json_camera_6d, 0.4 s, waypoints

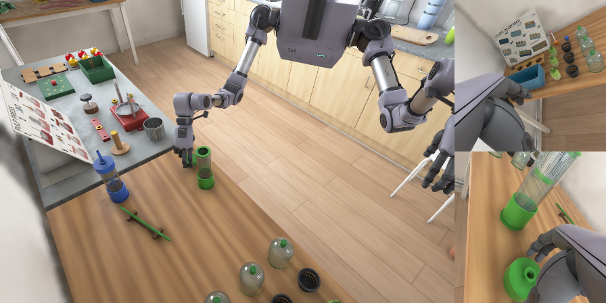R -152 23 1024, -1 71 70, -2 70 -71, 77, tips 15 1 125, 25 93 126, 5 93 125, -11 40 66, -27 37 60. L 502 42 622, 0 71 70, 43 -63 64, 96, tips 15 12 123, 26 -105 124, 5 -106 125, -16 -106 122, -40 -102 103. Base. Camera 762, 0 -71 -70
{"right": {"position": [-0.152, 0.023, 1.024], "rotation": [1.000, 0.023, -0.012, -0.024, 0.703, -0.710], "gripper": 0.077, "thumb": [0.015, 0.001, 0.125], "index": [0.025, 0.093, 0.126], "middle": [0.005, 0.093, 0.125], "ring": [-0.011, 0.040, 0.066], "little": [-0.027, 0.037, 0.060]}, "left": {"position": [0.502, 0.042, 0.622], "rotation": [-0.901, -0.307, 0.307, 0.434, -0.632, 0.642], "gripper": 0.096, "thumb": [0.015, 0.012, 0.123], "index": [0.026, -0.105, 0.124], "middle": [0.005, -0.106, 0.125], "ring": [-0.016, -0.106, 0.122], "little": [-0.040, -0.102, 0.103]}, "base": [0.000, 0.000, 0.000]}

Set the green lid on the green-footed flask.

{"right": {"position": [-0.152, 0.027, 1.028], "rotation": [1.000, 0.024, -0.011, -0.025, 0.703, -0.710], "gripper": 0.073, "thumb": [0.015, 0.003, 0.125], "index": [0.025, 0.090, 0.126], "middle": [0.005, 0.090, 0.126], "ring": [-0.011, 0.040, 0.066], "little": [-0.027, 0.037, 0.060]}, "left": {"position": [0.502, 0.042, 0.622], "rotation": [-0.901, -0.307, 0.307, 0.434, -0.632, 0.642], "gripper": 0.096, "thumb": [0.015, 0.012, 0.123], "index": [0.026, -0.105, 0.124], "middle": [0.005, -0.106, 0.125], "ring": [-0.016, -0.106, 0.122], "little": [-0.040, -0.102, 0.103]}, "base": [0.000, 0.000, 0.000]}
